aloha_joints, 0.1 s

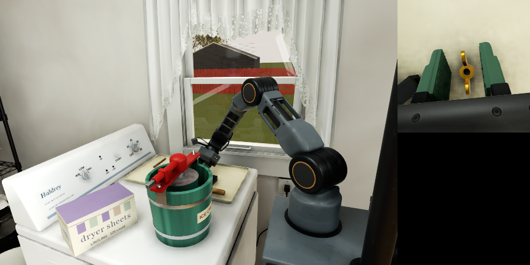R joints 39 44 94 54 62 47, 534 -199 30, 38 60 -71, 84 -54 0, 36. Torso joints 548. Base. Camera 138 698 525, 38 -87 -31, -92 -39 -4
[0.682, 0.773, 1.645, 0.941, 1.075, 0.828, 0.38, 0.548, 0.000, 0.000, 0.000]

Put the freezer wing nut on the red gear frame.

[0.682, 0.776, 1.641, 0.940, 1.075, 0.830, 0.00, 0.548, 0.000, 0.000, 0.000]
